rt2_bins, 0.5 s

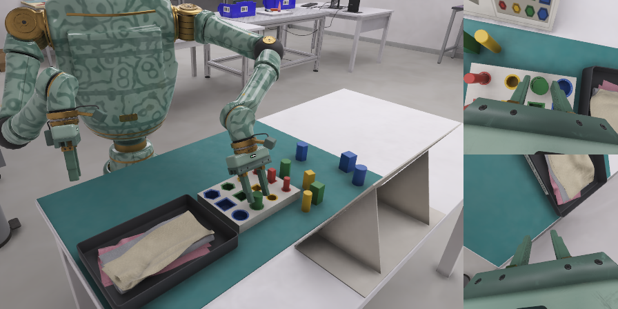R 496 -158 906, 34 0 -94, 94 0 34, 39. L 613 280 819, 44 13 -89, 29 -96 0, 42. Base. Camera 1296 -50 1367, -82 30 -49, 34 94 1

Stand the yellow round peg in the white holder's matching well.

0 128 128 128 128 128 128 164 132 147 154 126 133 126 157 128 128 128
